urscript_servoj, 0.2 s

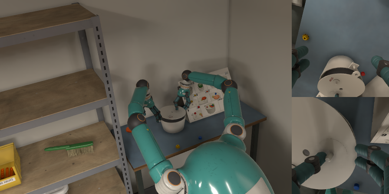R joints 146 81 -114 70 129 -83 119, 605 -357 137, 7 26 -96, -28 -92 -26, 44, tips 0 -30 145, 12 31 146, -12 31 147. L joints 154 27 -102 48 -47 88 59, 581 -79 216, 2 -17 -99, 99 14 0, 100, tips 0 59 145, 12 -58 147, -12 -58 147. Torso joints 319. Base. Camera -607 812 1170, 71 -52 -48, -64 -76 -11
servoj([2.5505, 1.4177, -1.9911, 1.2236, 2.2434, -1.4412, 2.0762]) # right
rq_move(167) # right
set_thumb([0.000, -0.030, 0.145]) # right
set_index([0.012, 0.031, 0.146]) # right
set_middle([-0.012, 0.031, 0.147]) # right
servoj([2.6860, 0.4685, -1.7758, 0.8357, -0.8122, 1.5400, 1.0213]) # left
rq_move(53) # left
set_thumb([0.000, 0.059, 0.145]) # left
set_index([0.012, -0.058, 0.147]) # left
set_middle([-0.012, -0.058, 0.147]) # left
set_torso([0.319])
set_base([0.000, 0.000, 0.0000])

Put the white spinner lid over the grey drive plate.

servoj([2.5380, 1.4296, -1.9877, 1.2406, 2.2394, -1.4211, 2.0660]) # right
rq_move(197) # right
set_thumb([0.000, -0.022, 0.144]) # right
set_index([0.012, 0.025, 0.146]) # right
set_middle([-0.012, 0.024, 0.146]) # right
servoj([2.6863, 0.4685, -1.7753, 0.8362, -0.8121, 1.5403, 1.0205]) # left
rq_move(52) # left
